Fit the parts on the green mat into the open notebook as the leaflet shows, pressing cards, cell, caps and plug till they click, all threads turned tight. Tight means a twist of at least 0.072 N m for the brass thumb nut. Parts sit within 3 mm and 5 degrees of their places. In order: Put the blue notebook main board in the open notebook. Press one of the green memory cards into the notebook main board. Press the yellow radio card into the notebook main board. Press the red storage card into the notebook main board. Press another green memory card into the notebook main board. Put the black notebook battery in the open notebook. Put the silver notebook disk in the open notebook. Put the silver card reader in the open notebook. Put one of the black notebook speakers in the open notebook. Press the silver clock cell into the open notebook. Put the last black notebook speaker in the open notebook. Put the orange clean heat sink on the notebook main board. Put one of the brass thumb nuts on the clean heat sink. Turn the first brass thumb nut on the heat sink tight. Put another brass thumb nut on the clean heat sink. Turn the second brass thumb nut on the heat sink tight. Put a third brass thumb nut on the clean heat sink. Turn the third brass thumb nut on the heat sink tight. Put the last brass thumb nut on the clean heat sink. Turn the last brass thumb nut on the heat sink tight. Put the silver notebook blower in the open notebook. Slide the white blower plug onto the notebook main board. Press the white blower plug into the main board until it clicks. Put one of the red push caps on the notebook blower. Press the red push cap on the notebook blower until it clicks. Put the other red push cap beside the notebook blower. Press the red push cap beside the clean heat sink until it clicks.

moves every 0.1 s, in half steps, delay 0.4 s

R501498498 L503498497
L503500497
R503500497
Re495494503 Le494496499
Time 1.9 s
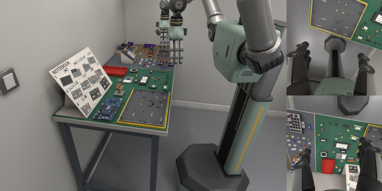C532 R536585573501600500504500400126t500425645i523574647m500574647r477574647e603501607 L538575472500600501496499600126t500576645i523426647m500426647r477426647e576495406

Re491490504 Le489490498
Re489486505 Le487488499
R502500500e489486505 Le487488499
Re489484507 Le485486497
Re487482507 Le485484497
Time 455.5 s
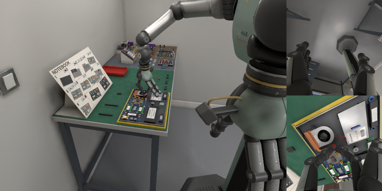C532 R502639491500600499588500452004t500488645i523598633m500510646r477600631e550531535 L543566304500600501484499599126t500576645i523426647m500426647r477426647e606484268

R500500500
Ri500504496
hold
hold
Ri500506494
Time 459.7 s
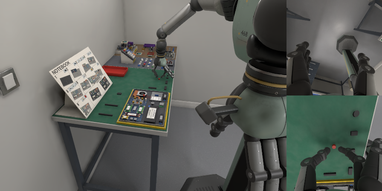C532 R531646562500600499598500481020t500480645i523600632m500518646r477600631e583520550 L543566305500600501484499599126t500576645i523426647m500426647r477426647e605484268

hold
hold
hold
hold
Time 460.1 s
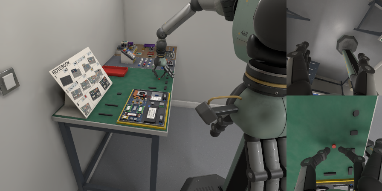C532 R531646562500600499598500481020t500480645i523602629m500518646r477600631e583520550 L544566305500600501484499599126t500576645i523426647m500426647r477426647e605484268

R502510499
R503520501
R502518499
R502512499500500500500
R502506499
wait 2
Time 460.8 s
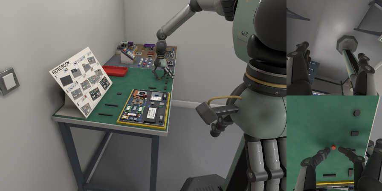C532 R531649562500600499598500481020t500480645i523602629m500518646r477600631e581522549 L544566305500600501484499599126t500576645i523426647m500426647r477426647e605484268

Rt500501500m500499500r500502498
Rt500504500m500495500
hold
Rt500504500m500495500
Rt500504500m500495500
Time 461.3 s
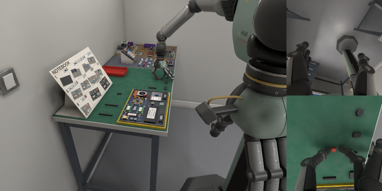C532 R531651562500600499598500482020t500480645i523602629m500518646r477600631e580523549 L544566305500600501484499599126t500576645i523426647m500426647r477426647e605484268

Rt500504500m500495500
Rt500504500m500495500
Rt500501499m500496498
Rt500504498i500496504m500492496r500500499
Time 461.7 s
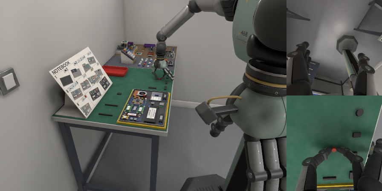C532 R531651562500600499598500482011t500484645i523602629m500513647r477600632e580523549 L544566305500600501484499599126t500576645i523426647m500426647r477426647e605484268

Ri500494505r500497503
Rt500506498i500494505m500492497r500495504
Ri500494505r500496503
Ri500494505r500496503
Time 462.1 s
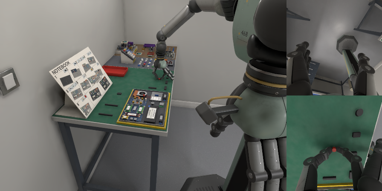C532 R531651562500600499598500482008t500485645i523602630m500511646r477599632e580522549 L544566305500600501484499599126t500576645i523426647m500426647r477426647e605484268

Ri500493505r500496503
Ri500497502r500496503
R502496499i500499501r500498501
R503488498i500498501
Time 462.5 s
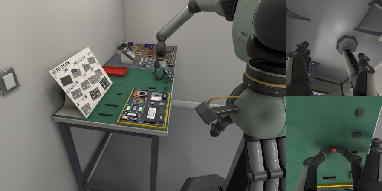C532 R531651562500600499598500482007t500486644i523595636m500511646r477594637e580523549 L544566305500600501484499599126t500576645i523426647m500426647r477426647e605484268

R503476498
R502458499
R500446496i500497501
R488446477500502500500i500497502
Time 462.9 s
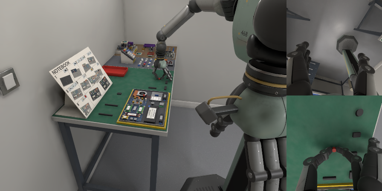C532 R531650562500600499598500481007t500486644i523591638m500511646r477588640e581522549 L543566305500600501484499599126t500576645i523426647m500426647r477426647e605484268

R472454454500504500500i500496502
R457474432500506500500i500496502
R448492421499508498500
R446498418499508498500
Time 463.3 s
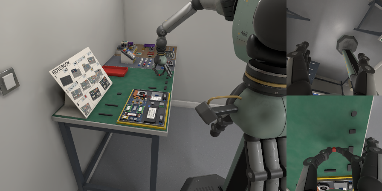C532 R530640560500600499598500481007t500486644i523587641m500511646r477586642e586518550 L544565305500600501484499599126t500576645i523426647m500426647r477426647e605484268

R446498418500508500500
R445498416500508500500e441518484
R448498417500508500500e438514479
R445496416501508502500e436514475
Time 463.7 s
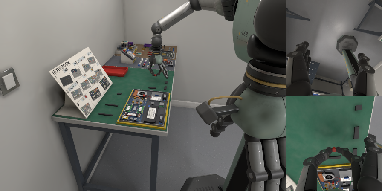C532 R519637544501600499597499476007t500486644i523583643m500511646r477586642e579521549 L543566304500600501484499599126t500576645i523426647m500426647r477426647e605484268

R449500419500508500500
R452502424500508500500
R458506434500508500500
R473518455
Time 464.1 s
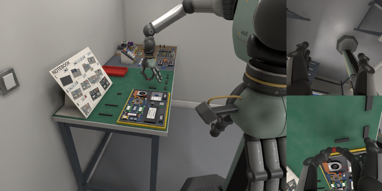C532 R507637526500600500595500470007t500486644i523583643m500511646r477586642e566524545 L544566305500600501484499599126t500576645i523426647m500426647r477426647e605484268

R488526479
R499520494
hold
R503498501
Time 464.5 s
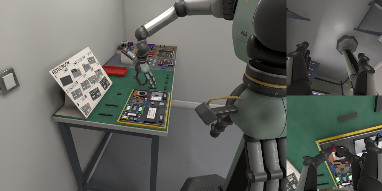C532 R497639512501600500594499465007t500486644i523583643m500511646r477586642e555528538 L543566304500600501484499599126t500576645i523426647m500426647r477426647e606484268

hold
hold
hold
hold
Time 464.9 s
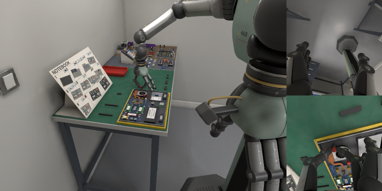C532 R497642511500600499594499465007t500486644i523583643m500511646r477586642e554529537 L544566305500600501484499599126t500576645i523426647m500426647r477426647e606484268

hold
hold
hold
R504498500
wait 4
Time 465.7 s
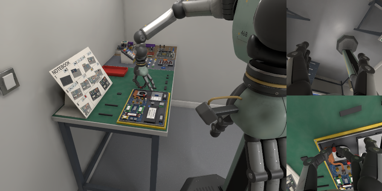C532 R497641511500600499594499465007t500486644i523583643m500511646r477586642e554529537 L544566304500600501484499599126t500576645i523426647m500426647r477426647e606484268

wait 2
R500506500
R498510501
R500510500
R502510499501500502500
R503508501
R503506501
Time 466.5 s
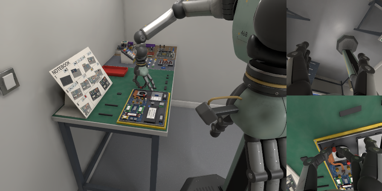C532 R497643511500600499594499465007t500486644i523583643m500511646r477586642e553530537 L544566304500600501484499599126t500576645i523426647m500426647r477426647e606484268

hold
hold
hold
hold
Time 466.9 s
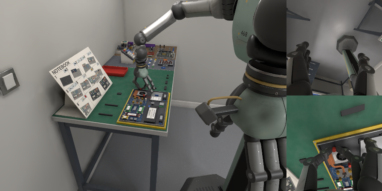C532 R497645511500600500594500465007t500486644i523583643m500511646r477586642e553531537 L544566304500600501484499599126t500576645i523426647m500426647r477426647e606484268

hold
hold
Rt500502499m500496499r500503498
Rt500501500m500499500r500501500
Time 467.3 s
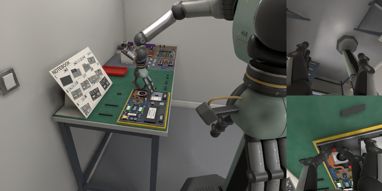C532 R497645511500600500594500465007t500486644i523583643m500511646r477586642e553531537 L544566304500600501484499599126t500576645i523426647m500426647r477426647e606484268

Rt500499500m500501500
Rt500499500
Rt500499500m500501500
Rt500498500i500501499m500502500
Rt500497500i500502499m500503500r500501499
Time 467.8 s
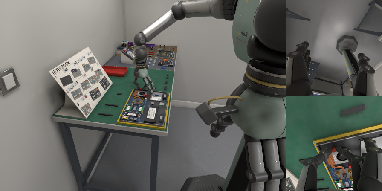C532 R497645511500600500594500465008t500486645i523583643m500512647r477586642e553531537 L544566304500600501484499599126t500576645i523426647m500426647r477426647e606484268

Rt500498500
Ri500509495r500508494
Ri500512492r500512492
R502494499i500513491r500513491
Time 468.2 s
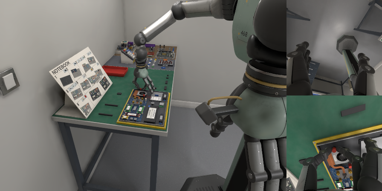C532 R497645511500600500594500465012t500484645i523583642m500514647r477586642e553531537 L544566304500600501484499599126t500576645i523426647m500426647r477426647e606484268

R502484499i500511492r500509493
R503478501t500503500i500509493m500496500r500506495
R503480501t500505500i500505496m500495500
R502486499
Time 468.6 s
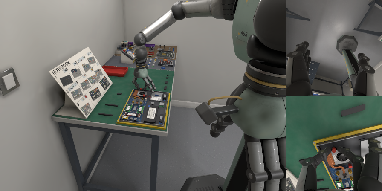C532 R497645511500600500594500465015t500483645i523594636m500515647r477597634e553531537 L544566304500600501484499599126t500576645i523426647m500426647r477426647e606484268

Rt500502499i500499500m500496498r500501499
Rt500503499i500496503m500494498r500498502
Rt500502500i500501499m500498500r500500499
Rt500503501m500497501
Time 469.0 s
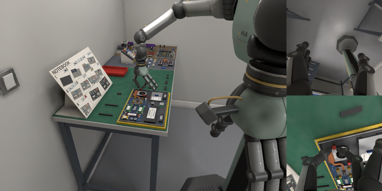C532 R497641511500600500594500465008t500486645i523602630m500512647r477602630e554529538 L544566304500600501484499599126t500576645i523426647m500426647r477426647e606484268

Rt500503501m500498501
Rt500504500m500496500
Rt500505500m500497500
R502504499t500503499i500499501m500496499r500504497
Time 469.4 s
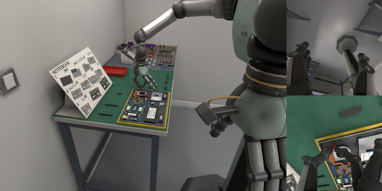C532 R497641511500600500594500465002t500488644i523602630m500508646r477600632e554529538 L543566304500600501484499599126t500576645i523426647m500426647r477426647e606484268

R502510499t500503499i500495504m500494498r500501499
R503514501t500504498i500494505r500499500
R501520502i500494505r500497502
R499526503i500494504r500495504
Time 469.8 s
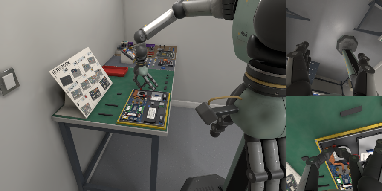C532 R497641511500600500594500465000t500491645i523602629m500506647r477598633e554529537 L544566304500600501484499599126t500576645i523426647m500426647r477426647e606484268

R499530503i500494504r500495504
R499528503t500503499r500494504
R499524503i500498502
R499510503t500501500i500502499m500497501r500501499
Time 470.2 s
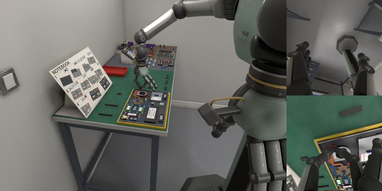C532 R497642511499600500594500465000t500492645i523596635m500505645r477597634e553530537 L544566304500600501484499599126t500576645i523426647m500426647r477426647e605484268

R499496503t500498500i500507495m500502501r500508495
R501486502t500497500i500510492m500505501r500511492
R503480501t500497500
hold
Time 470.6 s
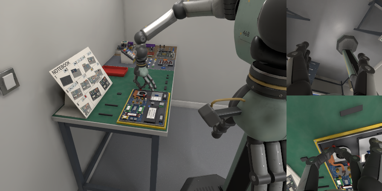C532 R497642511500600500594500465000t500492645i523593637m500505645r477591638e553530537 L544566304500600501484499599126t500576645i523426647m500426647r477426647e605484268

Rr500502498
R503496498
hold
Rr500502498
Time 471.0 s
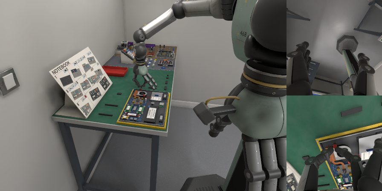C532 R496640512500600500594500465003t500489645i523602630m500510646r477602630e555529538 L543566305500600501484499599126t500576645i523426647m500426647r477426647e606484268

hold
hold
R502500499
hold
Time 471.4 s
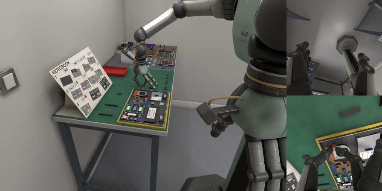C532 R497640511500600500594500465004t500488645i523602629m500510646r477601631e555529538 L543566304500600501484499599126t500576645i523426647m500426647r477426647e606484268

hold
hold
hold
hold
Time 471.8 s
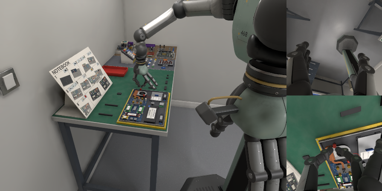C532 R496640511500600500594500465004t500488645i523602629m500510646r477601631e554529538 L544566304500600501484499599126t500576645i523426647m500426647r477426647e606484268

hold
hold
hold
R503496501
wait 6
R503474498
R503446498
R502426499
R504416500
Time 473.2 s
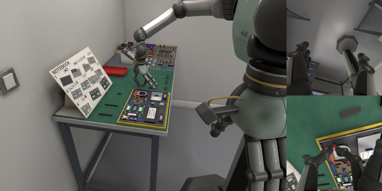C532 R497640512500600500594500465004t500488645i523602629m500510646r477601631e555529538 L544566304500600501484499599126t500576645i523426647m500426647r477426647e606484268

R503410498
R507416491t500498500m500502500e503472505
R517436462t500494500m500506500
R528462437t500491500m500509500
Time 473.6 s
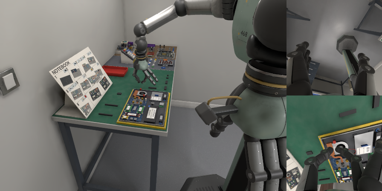C532 R497627511499600500594501465004t500488645i523602629m500510646r477601631e558524541 L544566304500600501484499599126t500576645i523426647m500426647r477426647e606484268

R528486437t500489500m500511500
R520502451t500488500m500512500
R512508477t500487500m500512500
Rt500487500m500512501
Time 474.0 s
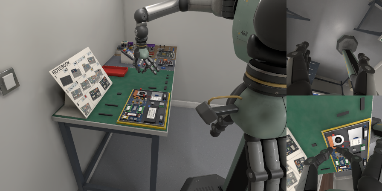C532 R499612506499600500594501465010t500485645i523602629m500513646r477601631e560520542 L544566305500600501484499599126t500576645i523426647m500426647r477426647e606484268

Rt500487500m500512501
Rt500487500m500512500
Rt500487500m500512500
Rt500487500m500513500
